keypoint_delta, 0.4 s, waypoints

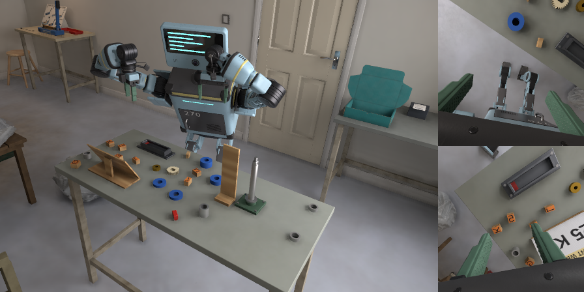R -392 576 1483, 0 100 1, 61 1 -80, 60. L -3 559 1456, 0 100 0, -97 0 23, 110. Base. Camera 858, 2 49 87, 100 -5 0

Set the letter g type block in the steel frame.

R454530480542501506458501495 L500500500 B500500500
